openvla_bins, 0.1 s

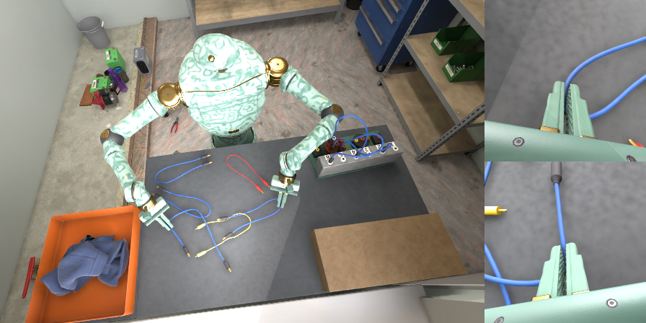R -309 273 1018, 50 76 42, -73 63 -27, 5. L 164 182 1028, -11 88 46, -96 -21 19, 5. Base. Camera 1028, -7 -45 -89

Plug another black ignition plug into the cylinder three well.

128 128 128 128 128 128 0 128 128 128 128 128 128 0 128 128 128
